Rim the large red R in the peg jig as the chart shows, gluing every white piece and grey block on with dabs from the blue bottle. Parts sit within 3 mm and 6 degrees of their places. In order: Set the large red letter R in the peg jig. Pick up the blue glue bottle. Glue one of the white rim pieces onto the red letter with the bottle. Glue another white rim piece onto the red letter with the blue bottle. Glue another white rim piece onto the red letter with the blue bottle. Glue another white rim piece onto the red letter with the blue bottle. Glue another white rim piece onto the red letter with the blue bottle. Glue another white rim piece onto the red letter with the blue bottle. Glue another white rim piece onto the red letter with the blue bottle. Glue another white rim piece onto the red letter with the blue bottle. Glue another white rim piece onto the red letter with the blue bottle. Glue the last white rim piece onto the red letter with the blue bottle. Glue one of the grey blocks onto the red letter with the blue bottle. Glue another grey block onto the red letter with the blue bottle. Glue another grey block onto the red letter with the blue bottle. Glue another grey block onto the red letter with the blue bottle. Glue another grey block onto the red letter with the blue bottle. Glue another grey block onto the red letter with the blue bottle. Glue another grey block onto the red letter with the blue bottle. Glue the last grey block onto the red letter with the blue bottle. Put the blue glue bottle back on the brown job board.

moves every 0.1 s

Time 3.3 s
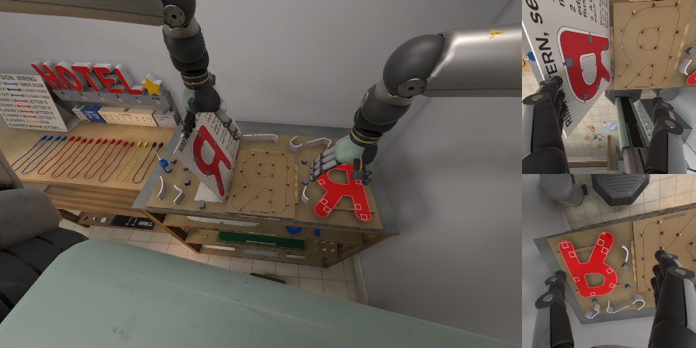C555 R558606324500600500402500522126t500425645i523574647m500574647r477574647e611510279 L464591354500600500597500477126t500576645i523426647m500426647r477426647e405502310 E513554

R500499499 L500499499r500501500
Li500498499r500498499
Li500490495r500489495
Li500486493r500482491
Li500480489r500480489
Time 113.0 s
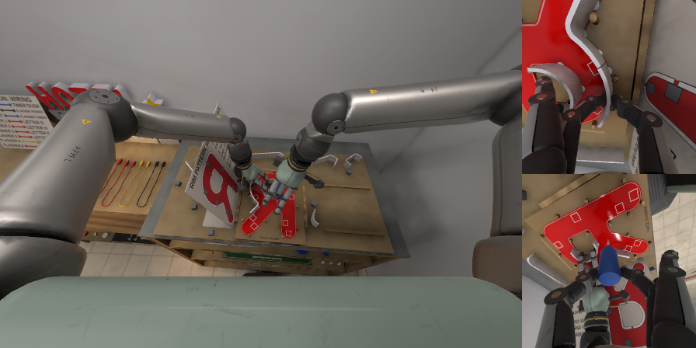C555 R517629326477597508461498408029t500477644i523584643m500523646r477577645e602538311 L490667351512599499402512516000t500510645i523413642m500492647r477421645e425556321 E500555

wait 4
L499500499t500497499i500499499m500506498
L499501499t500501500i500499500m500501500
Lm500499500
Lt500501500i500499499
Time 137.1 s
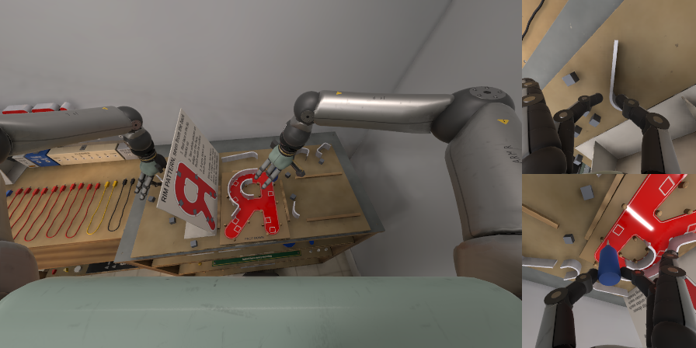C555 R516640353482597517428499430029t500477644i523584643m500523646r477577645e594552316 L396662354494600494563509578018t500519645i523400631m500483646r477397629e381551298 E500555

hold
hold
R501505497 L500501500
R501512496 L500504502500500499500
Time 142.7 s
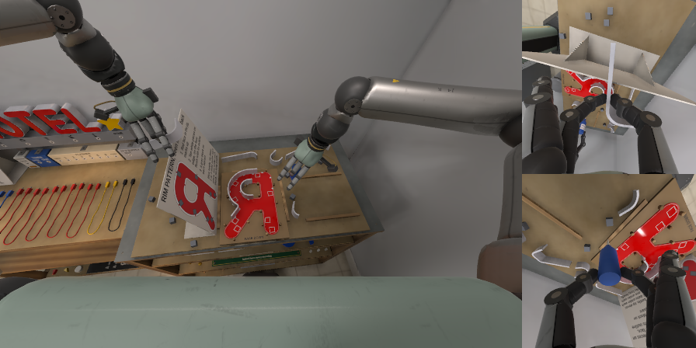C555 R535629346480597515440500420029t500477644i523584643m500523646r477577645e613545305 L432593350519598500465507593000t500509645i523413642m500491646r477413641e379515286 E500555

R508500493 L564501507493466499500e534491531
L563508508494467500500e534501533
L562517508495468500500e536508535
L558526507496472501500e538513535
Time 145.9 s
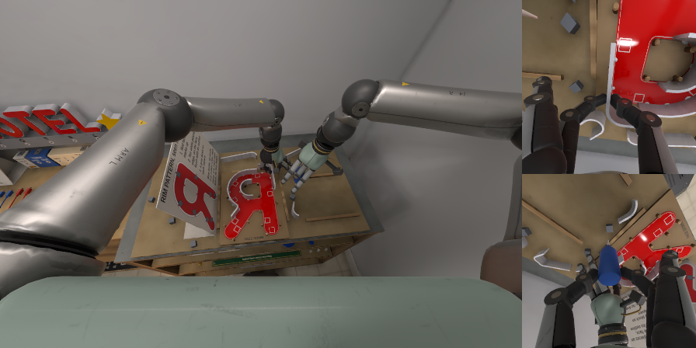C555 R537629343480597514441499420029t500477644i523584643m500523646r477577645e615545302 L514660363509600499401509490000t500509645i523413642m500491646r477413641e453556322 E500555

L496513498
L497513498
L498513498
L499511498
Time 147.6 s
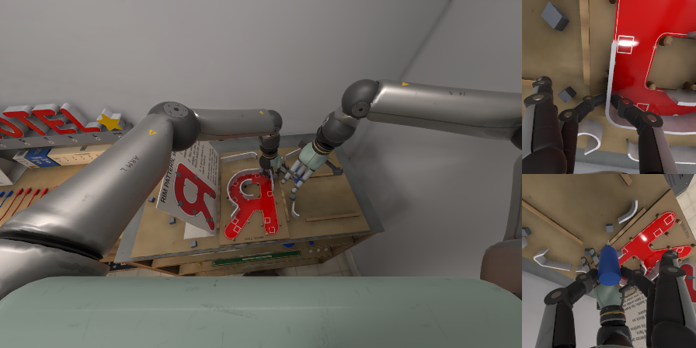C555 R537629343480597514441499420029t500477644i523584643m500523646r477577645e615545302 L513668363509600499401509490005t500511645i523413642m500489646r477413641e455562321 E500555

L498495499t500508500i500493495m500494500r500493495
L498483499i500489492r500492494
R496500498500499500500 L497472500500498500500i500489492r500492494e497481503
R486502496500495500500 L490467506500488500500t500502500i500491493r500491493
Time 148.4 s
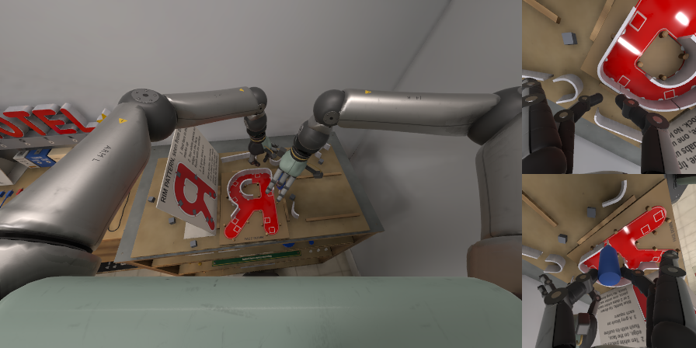C555 R519636339477597509459499409029t500477644i523584643m500523646r477577645e604549310 L501655375510599503423510437018t500519645i523401633m500483646r477398630e445557323 E500555

R483523495501495500500 L464509529499455497500
R496514497 L466508528499455497500
L467508527500455496500
R502499498 L466508527500455495500
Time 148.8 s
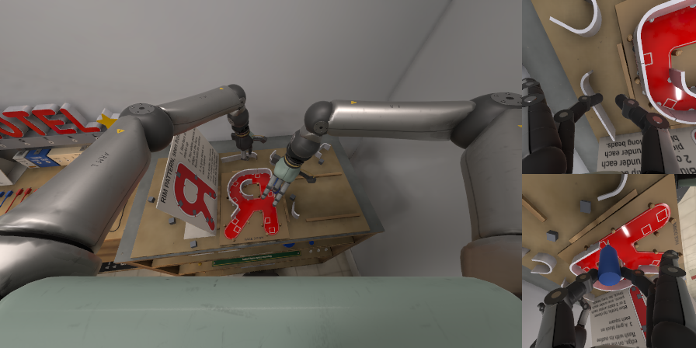C555 R517641339476597509461499408029t500477644i523584643m500523646r477577645e600552312 L485659388511599508481510402018t500519645i523401632m500483646r477398630e440564322 E500555

L467508525499459495500i500496496
L473506521499467496500
L482503514500477497500
R500499499 L491500505501488499500
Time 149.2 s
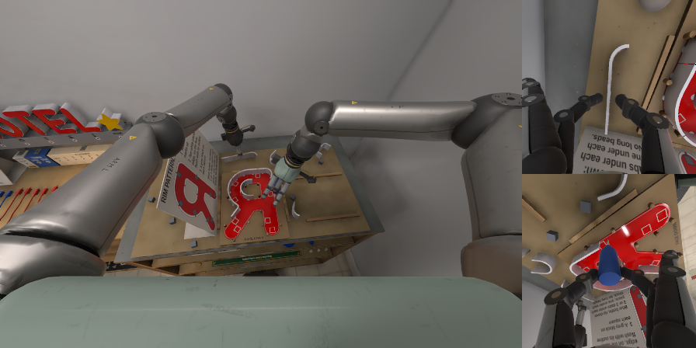C555 R517641339476597509461499408029t500477644i523584643m500523646r477577645e601553312 L476662397512599512526508404018t500519645i523401632m500483646r477398630e445568321 E500555

hold
hold
hold
hold
hold
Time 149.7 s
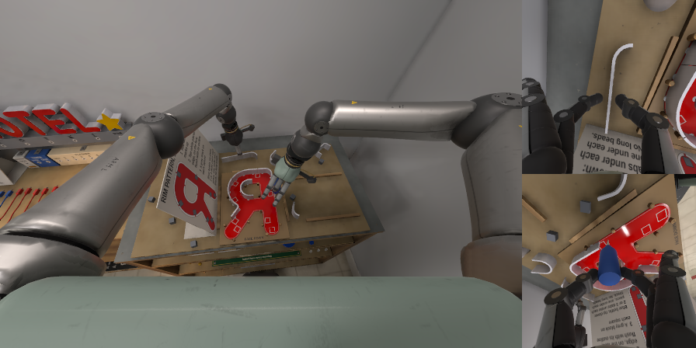C555 R517641339476597509461499408029t500477644i523584643m500523646r477577645e601552312 L475662398512599512527509404018t500519645i523401632m500483646r477398630e445568321 E500555

hold
L500499495
hold
L499499495
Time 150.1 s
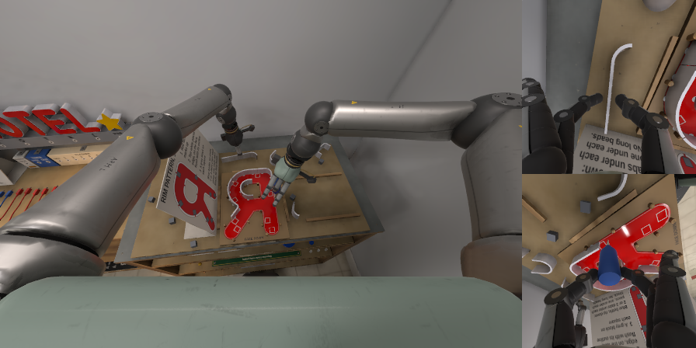C555 R517641339476597509461499408029t500477644i523584643m500523646r477577645e601552312 L476662397512599512527509404018t500519645i523401632m500483646r477398630e444568321 E500555

L500498496
hold
hold
R499506498 L499504497
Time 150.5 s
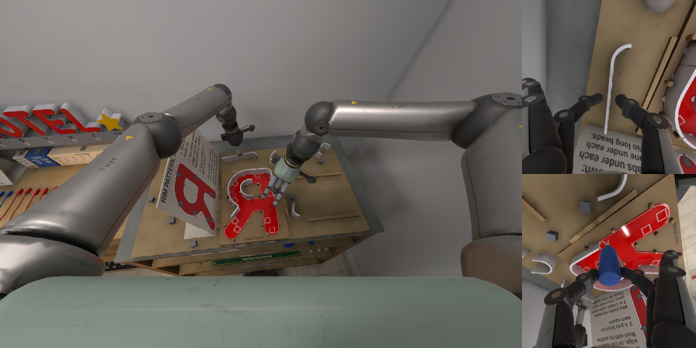C555 R517641339476597509461499408029t500477644i523584643m500523646r477577645e601553312 L476662397512599512527509404018t500519645i523401632m500483646r477398630e444568321 E500555

R498512496 L499509497e520506499
R499513496 L499514497499501500500e528508495
R500507498 L499514498e531510494
R500497499 L499510498e523511494
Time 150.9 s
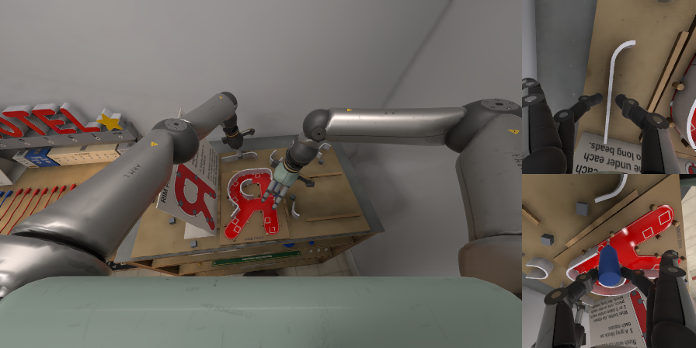C555 R517646338476597509461499408029t500477644i523584643m500523646r477577645e600555312 L476668398512599511526508404018t500519645i523401632m500483646r477398630e453571319 E500555

R500487498 L500507497e513509495
R500483492500499500500 L499504495e504505498
R500483484 Le500502499
R501489470 Le501502499
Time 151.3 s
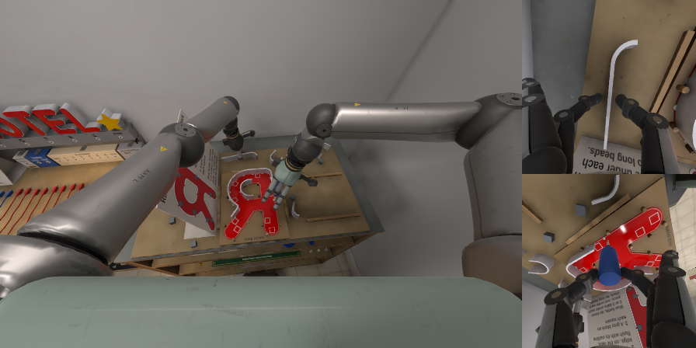C555 R517639334476597509462499408029t500477644i523584643m500523646r477577645e602552311 L476670398512599511526508404018t500519645i523401632m500483646r477398630e456573318 E500555

R503497461
R504506467e504502497
R502512480e500505499
R500509491e500508499
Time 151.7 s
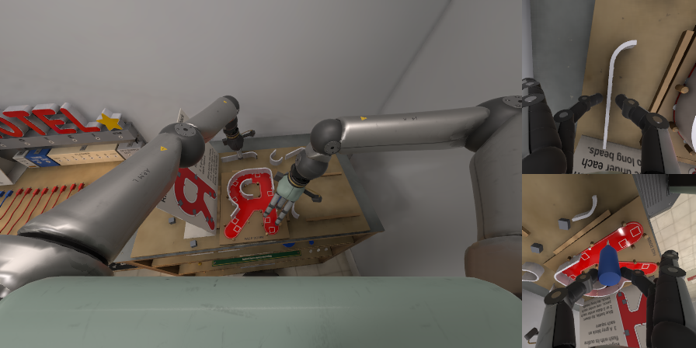C555 R518642322476597509462499408029t500477644i523584643m500523646r477577645e604553310 L476670398512599511526508404018t500519645i523401632m500483646r477398630e456573319 E500555

Re499504500
hold
hold
hold
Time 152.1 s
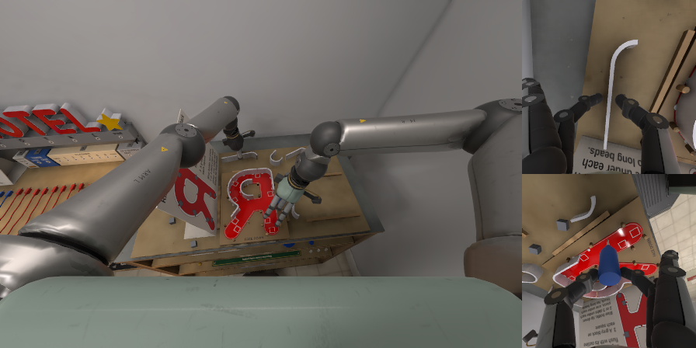C555 R518643322476597509462499408029t500477644i523584643m500523646r477577645e604554310 L476670398512599511526508404018t500519645i523401632m500483646r477398630e456574318 E500555

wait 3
L498498496
hold
L498497495
hold
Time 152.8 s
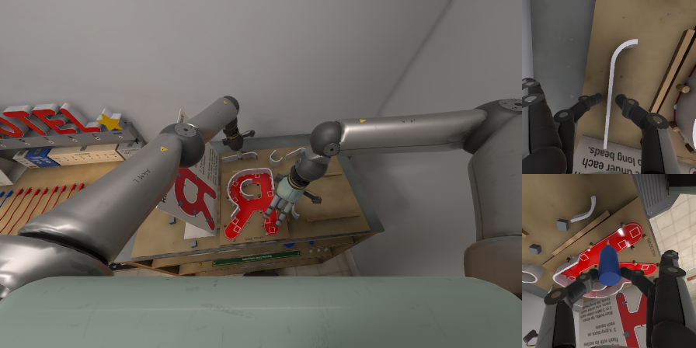C555 R518643322476597509462499408029t500477644i523584643m500523646r477577645e604554310 L476670398512599511526508404018t500519645i523401632m500483646r477398630e455573319 E500555

hold
hold
R499503498 Lt500496500i500496497m500503500
R499506498 Lt500495500m500505500
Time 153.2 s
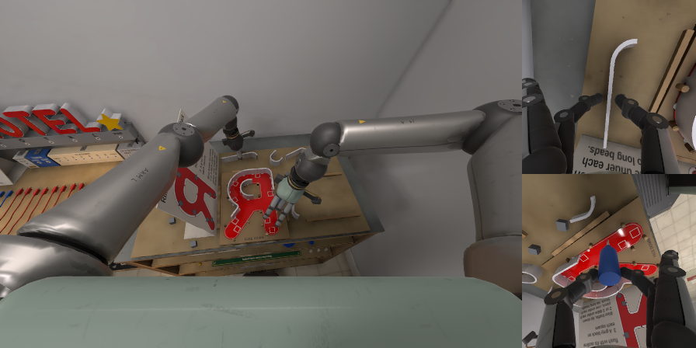C555 R518644322476597509462499408029t500477644i523584643m500523646r477577645e604554310 L476670398512599511526508404015t500517645i523399631m500484647r477398630e455573319 E500555

R500508498 Lt500495500
R500506498 Lt500495500m500505500
R500497499 Lt500495500m500505500
R499487498 Lt500495500m500505500
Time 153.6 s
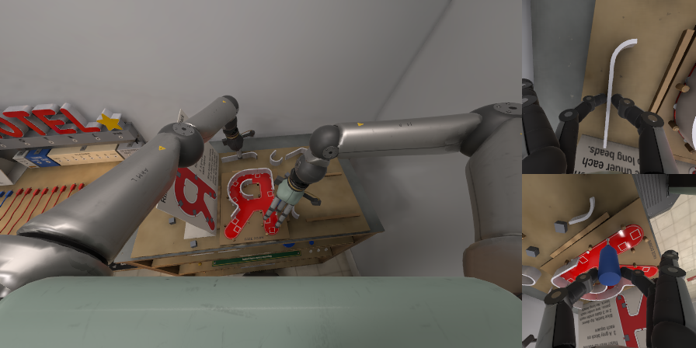C555 R518645321476597509462499408029t500477644i523584643m500523646r477577645e604556310 L475670397512599511526508404004t500512645i523397629m500490647r477398630e455573319 E500555

R499483492 Lt500495500m500505500
R500484484 Lt500499499m500502499
R501489470499501499500 Lt500496498i500503502m500507497r500501501
R501496461 Lt500494497i500506505m500510495r500505504
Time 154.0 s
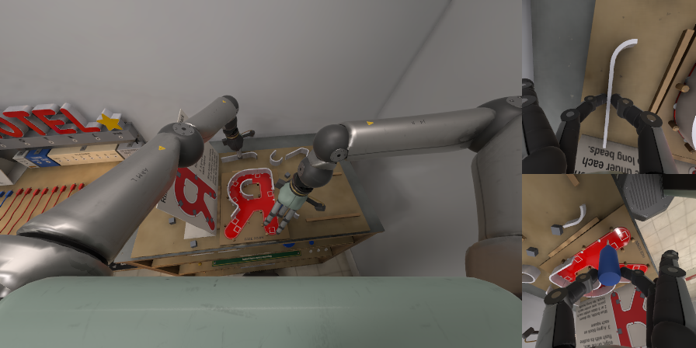C555 R519639312477597508461498408029t500477644i523584643m500523646r477577645e605552310 L475670397512599511526508404001t500510645i523399630m500491647r477398630e455573319 E500555

R500506467 Li500506505r500508506
R499512479 Lt500493497i500506505m500510496
R499509490 Li500506505r500506505
R500503497 Li500507505r500507504
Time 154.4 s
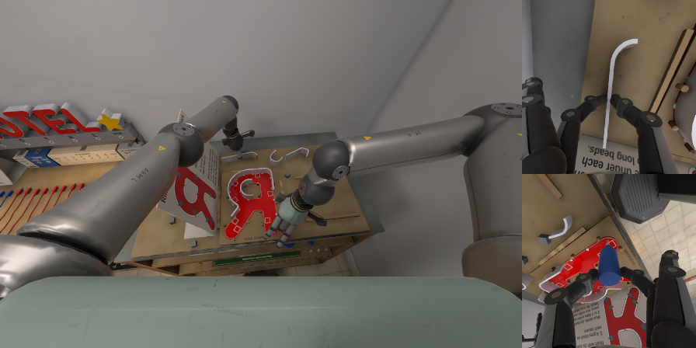C555 R519643305477597508461498408029t500477644i523584643m500523646r477577645e604556310 L475670398512599511526508404000t500510645i523406636m500492646r477406636e455573319 E500555

Li500507504r500507504
Li500507504r500507504
Li500507504r500507504
Li500507504r500507504
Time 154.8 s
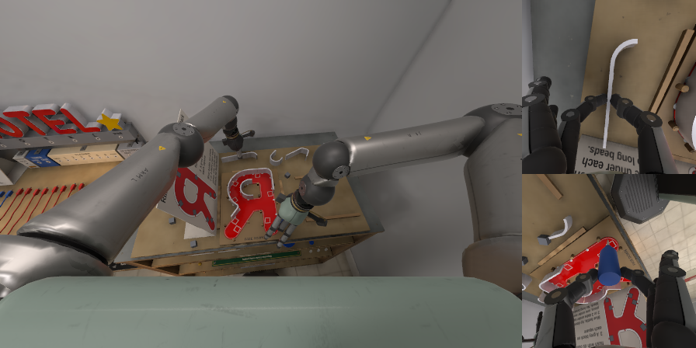C555 R519643305477597508461498408029t500477644i523584643m500523646r477577645e604556310 L476670398512599511526508404000t500510645i523415641m500492646r477416642e455573319 E500555

L498497496i500507504r500507504
R499502499 L498487496e482489505
R499505499 L499474495
R498506499 L500461494500501499500
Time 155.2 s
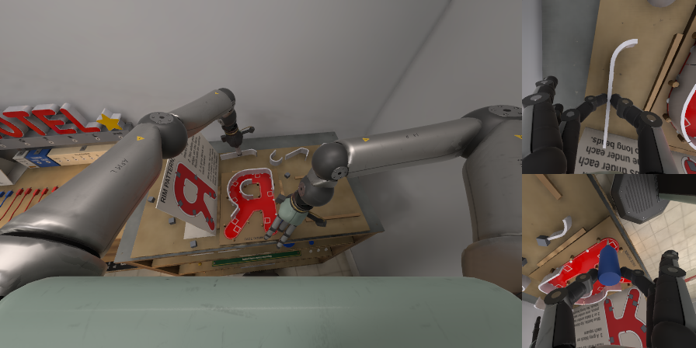C555 R519645305477597508461498408029t500477644i523584643m500523646r477577645e604557310 L475663397512599512526508404000t500510645i523420645m500492646r477421645e447568321 E500555

R499505499e499500500 L502458489500504500500
R500497498e500496500 L512467475499514501500
R500487498e501492500 L522481459498524502500
R500479499e500486500 L528493448498531503500
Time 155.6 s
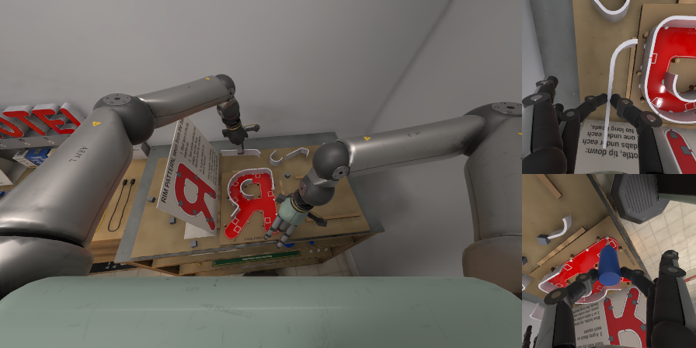C555 R519642305477597508461498408029t500477644i523584643m500523646r477577645e604556310 L482650386512599508501508400000t500510645i523420645m500492646r477421645e432559322 E500555

R501472500 L531500443498535502500
R506461503498497502500 L532504441498536502500
R514452507495494504500 L532504442498536501500
R531454514493493505500 L533504443498536500500e507498501
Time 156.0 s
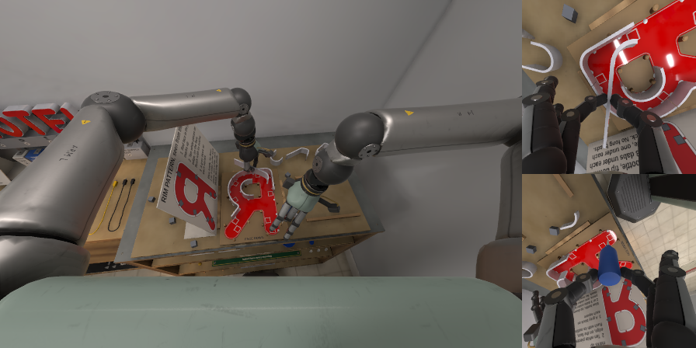C555 R523625307473596502466493406029t500477644i523584643m500523646r477577645e612545305 L496652361512599500449506414000t500510645i523420645m500492646r477421645e429557322 E500555

R545461521494494505500 L533504442498537500500e511496501
R550467524499499501500 L533503443498536499500e515498502
R548472523504505496500e524481468 L532504444497536498500e519500502
R537478518506507494500e513479477 L529504444497535498500
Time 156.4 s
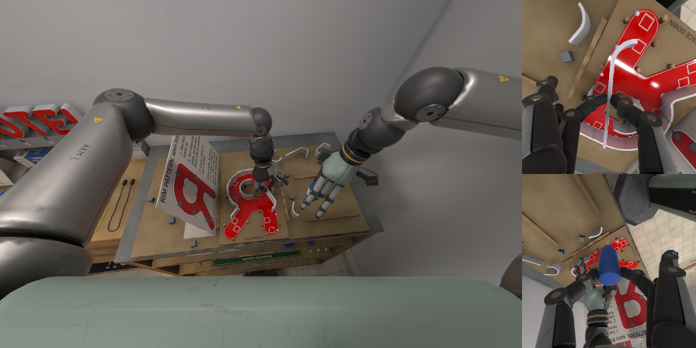C555 R543612317473596503465493407029t500477644i523584643m500523646r477577645e627539288 L509654336511599491411506454000t500510645i523420645m500492646r477421645e433556323 E500555

R524484512506506494500e508482485 L526503447498533497500
R512491506504504496500e502489493 L521502458499526497500
L515501471499518498500
L507500485499509499500
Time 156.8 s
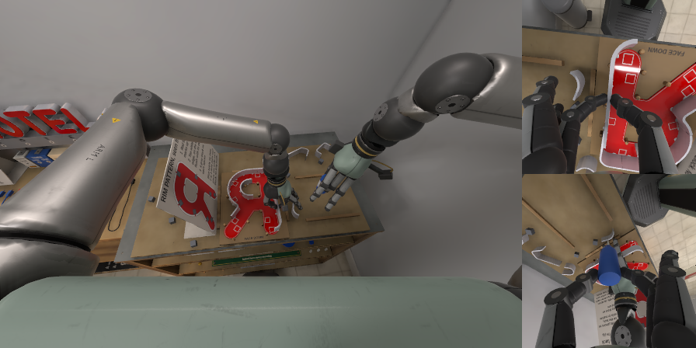C555 R549608320477597509461499408029t500477644i523584643m500523646r477577645e630533283 L518655320510599486401508487000t500510645i523420645m500492646r477421645e441557323 E500555

L502500495499503499500
hold
hold
hold
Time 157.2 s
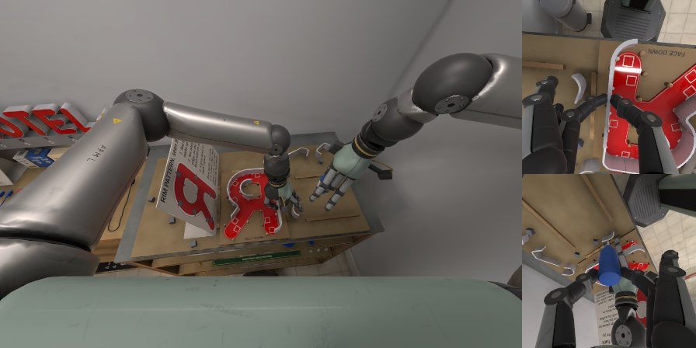C555 R549609320477597508461499408029t500477644i523584643m500523646r477577645e630533283 L518655320511598486401509488000t500510645i523420645m500492646r477421645e442557323 E500555

hold
hold
hold
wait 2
L499499500
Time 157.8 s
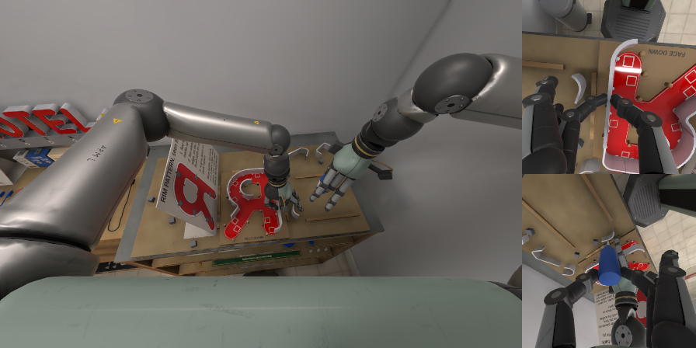C555 R549609320477597508461499408029t500477644i523584643m500523646r477577645e630533283 L518655320511598485401509488000t500510645i523420645m500492646r477421645e442557323 E500555

L499500501
L499500501
hold
hold
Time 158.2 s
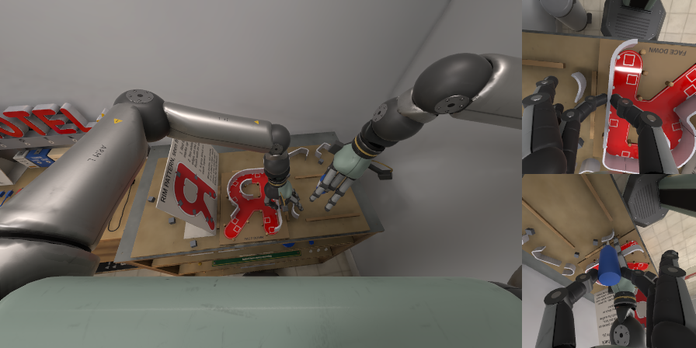C555 R549609320477597508461499408029t500477644i523584643m500523646r477577645e630533283 L518655320511598485401509488000t500510645i523420645m500492646r477421645e442557323 E500555

L497506499501501500500
L496512499502502499500
L496514499
L497514501
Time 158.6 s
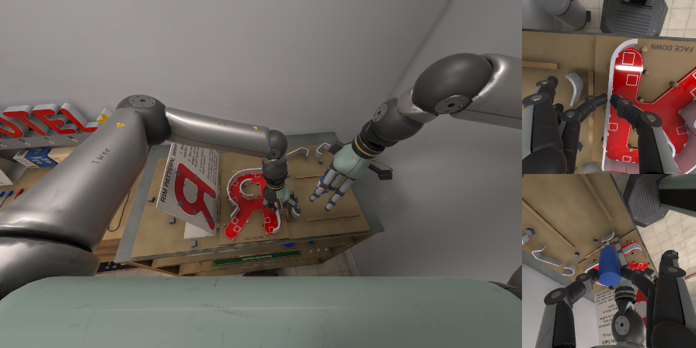C555 R549609320477597508461499408029t500477644i523584643m500523646r477577645e630533283 L517660321511599487401510490000t500510645i523420645m500492646r477421645e441559323 E500555

L499513501
L500512499
L499511498
L498508499
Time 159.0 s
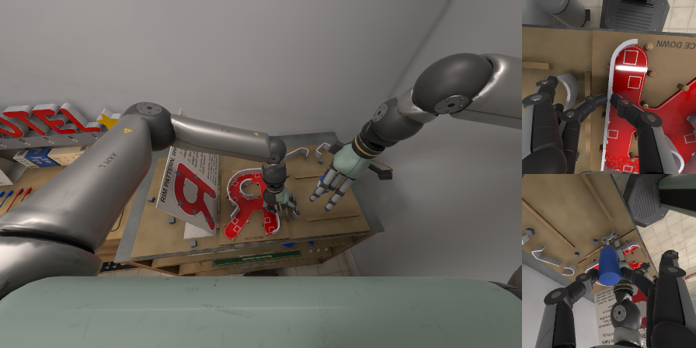C555 R549609320477597508461499408029t500477644i523584643m500523646r477577645e630533283 L517666321511599487401510490000t500510645i523420645m500492646r477421645e442563322 E500555

hold
L499501499
hold
hold
hold
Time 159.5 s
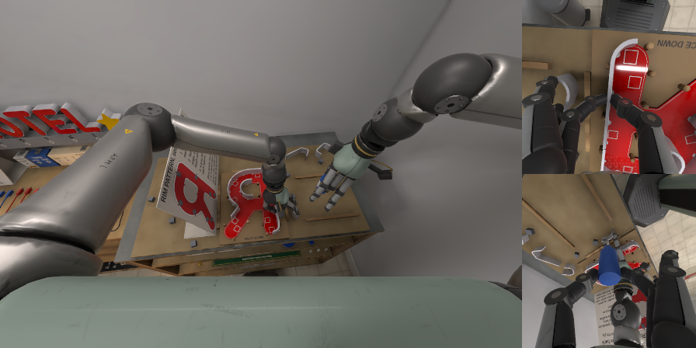C555 R549609320477597509461499408029t500477644i523584643m500523646r477577645e630533283 L517666321511599487401510490000t500510644i523420645m500492646r477421645e442564322 E500555

R497499505498491501500 L499502499t500496499i500501500m500507497
R494499513497482502500 Lt500499499m500503499
R491500522496471503500 Lt500501500i500499500m500499500
R489502528495463505500e476488527 Li500499500
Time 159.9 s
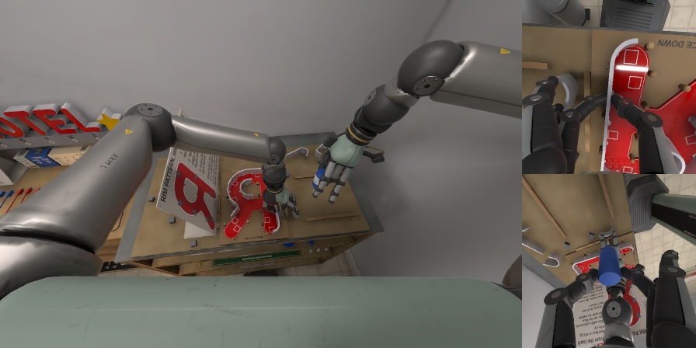C555 R546609327473596495493493401029t500477644i523584643m500523646r477577645e626533289 L517666322511599487401510490002t500511645i523420645m500491647r477421645e442564323 E500555

R487509531496460508500e470489531 Lt500501500m500499500
R487515532497459511500e465495534 Lt500501500
R488524530497459514500 Lt500503500m500497500
R489529529498463516500 L499495498t500507500i500493496m500493500r500492496
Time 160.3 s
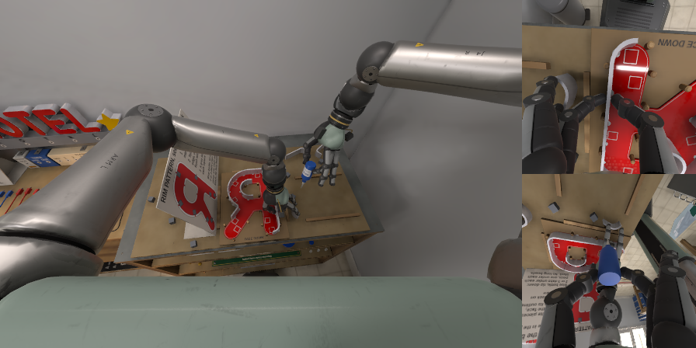C555 R542617340467589470552491415029t500477644i523584643m500523646r477577645e612531302 L517667321511599487401510490006t500513645i523420645m500489647r477421645e443564322 E500555

R491527522499471514500 L499485499i500488493r500486492
R493520515501480510500 L500473500501501499500i500483489r500486492
R496510506501490505500 L501461502502508496500i500485489m500498500r500488492e492474503
L502454507503516492500i500489492r500491493
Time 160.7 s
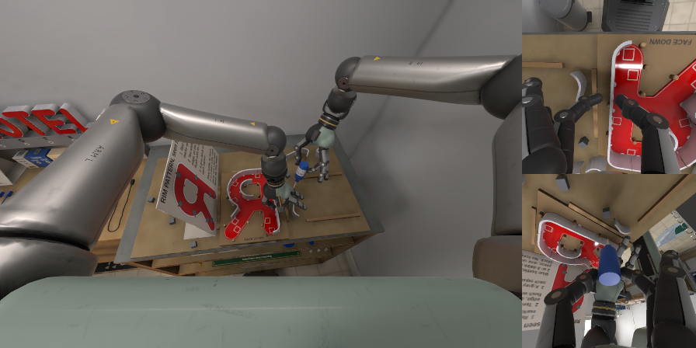C555 R540625346464585461572499431029t500477644i523584643m500523646r477577645e599535311 L518654322514598488401514498017t500518645i523403634m500483647r477405635e440557322 E500555

L503457513505526487500i500493494
L504466517508534483500r500496497
L505472521511537481500
L505475521513537481500r500496497e474487496
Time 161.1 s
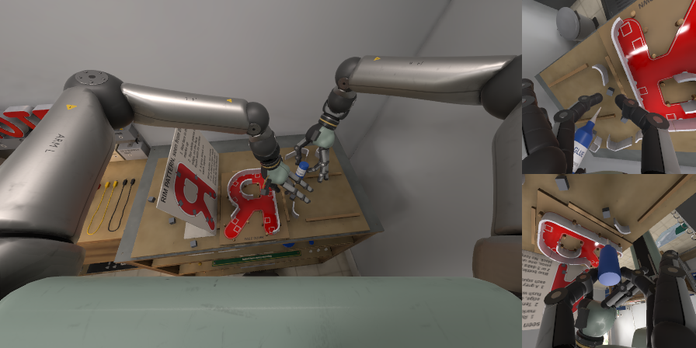C555 R540625346464585461572499431029t500477644i523584643m500523646r477577645e599535312 L521639330533594489419534548018t500518645i523398629m500483647r477401632e429548322 E500555

L505476521516537481500r500496496e477487495
L506476520518536481500
L506476519520534482500r500497497
L505478518520531483500r500497498
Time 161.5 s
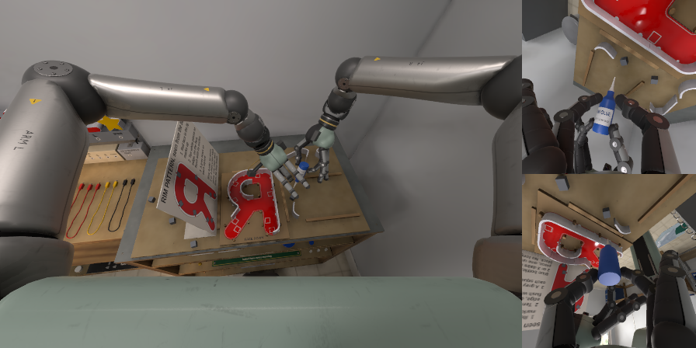C555 R540625346464585461572499431029t500477644i523584643m500523646r477577645e599535311 L524629340553584491466530589018t500518645i523398629m500483647r477401632e419544320 E500555

R499499499 L503482514517523487500
L502487510512515491500r500497497
L502493504506508495500
hold
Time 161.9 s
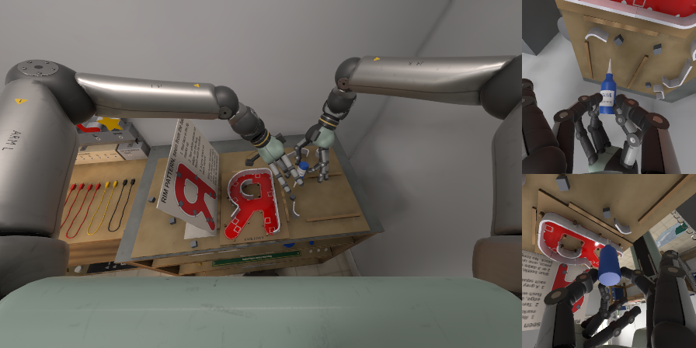C555 R540625346464585461572499431029t500477644i523584643m500523646r477577645e599535311 L525624344561579492488519597018t500518645i523398629m500483647r477398629e415543318 E500555

hold
hold
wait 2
B500500504
B500500517
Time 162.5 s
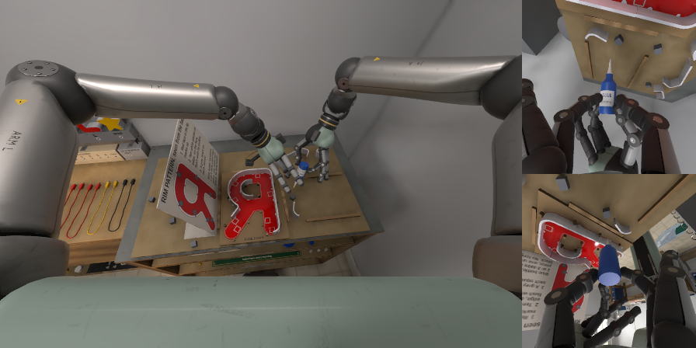C555 R540625346464585461572499430029t500477644i523584643m500523646r477577645e599535311 L525625344561579492488519597018t500518645i523398629m500483647r477398629e415543318 E500555

B500500534
B500500549
L496499499 B500500560
B500500565
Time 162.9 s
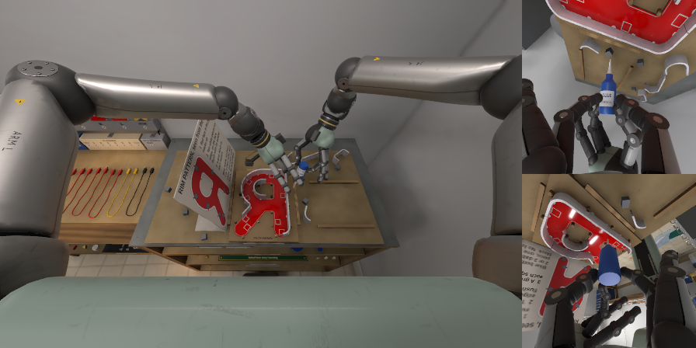C555 R539625346464585461572499430029t500477644i523584643m500523646r477577645e599535311 L525625344561579492488519597018t500518645i523398629m500483647r477398629e414543318 E500555

B500500564
B500500557
B500500545
B500500530
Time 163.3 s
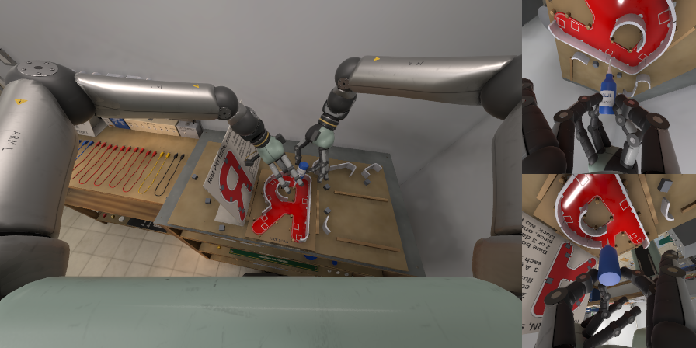C555 R540625346465585461572498431029t500477644i523584643m500523646r477577645e600535311 L526624343562578492488519597018t500518645i523398629m500483647r477397629e415543318 E500555

B500500513
hold
hold
hold
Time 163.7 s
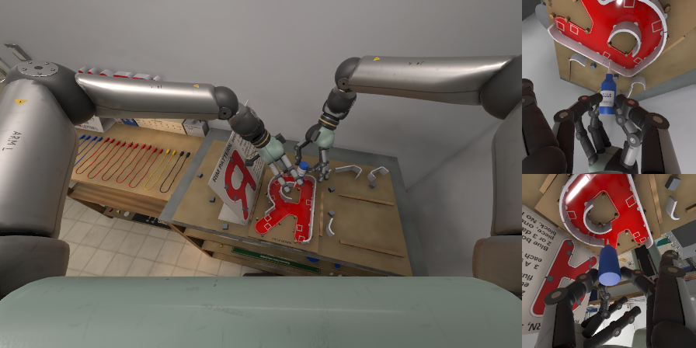C555 R540625346464585461572499431029t500477644i523584643m500523646r477577645e599535311 L525625343561579492488519597018t500518645i523398629m500483647r477397629e414543318 E500555

hold
hold
L501501498t500502500m500498500
L504503498t500506500m500495500
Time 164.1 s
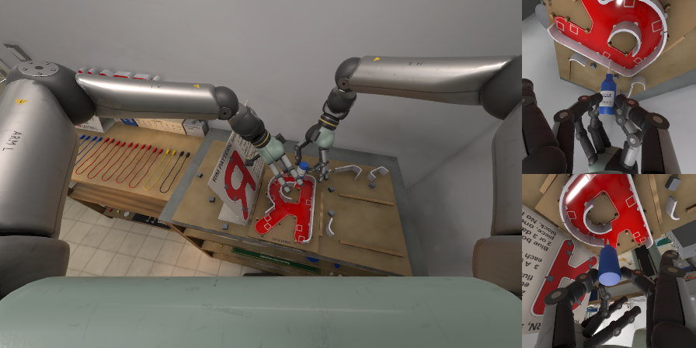C555 R540625346464585461572499431029t500477644i523584643m500523646r477577645e599535311 L526625343561579492488519597018t500518645i523398629m500483647r477397629e415543318 E500555

L507506498t500509500m500492500
L510508498t500511500m500489500
L511509498500501500500t500510500m500490500
L511509498
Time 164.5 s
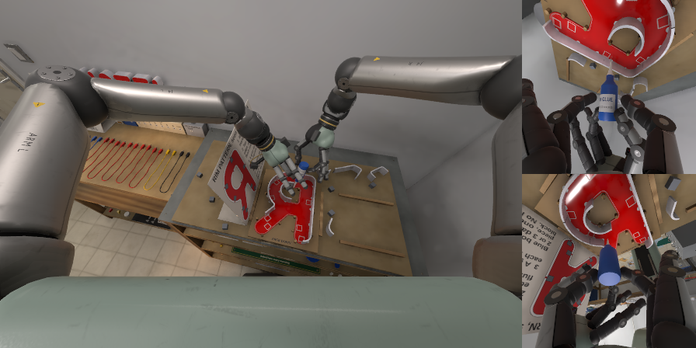C555 R540625346464585461572499431029t500477644i523584643m500523646r477577645e599535311 L530628343561579492488519597038t500529645i523398629m500472647r477397629e419546320 E500555

L511509498
L509508498
L507507498
L506506499
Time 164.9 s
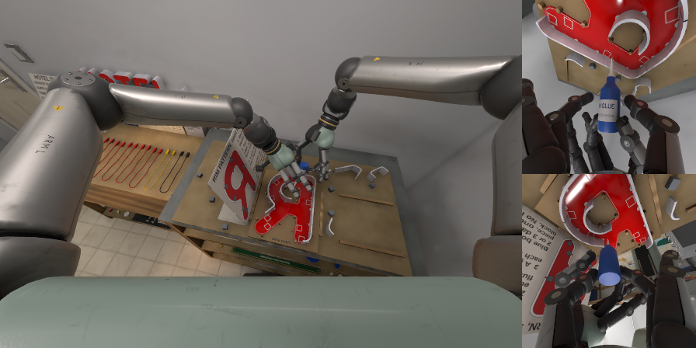C555 R540625346464585461572499431029t500477644i523584643m500523646r477577645e599535311 L534632343561579491489520597045t500532645i523398629m500469647r477397629e423548321 E500555

L505504499
L504503498
hold
hold
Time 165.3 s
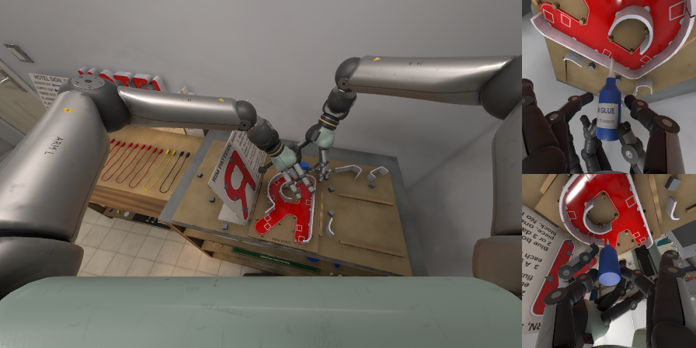C555 R540625346464585461572499431029t500477644i523584643m500523646r477577645e599535311 L536634343561579491489520597046t500532645i523398629m500469647r477397629e425550321 E500555

hold
L500501499t500497500m500504500
L502502499t500495500m500505500
Lm500505500
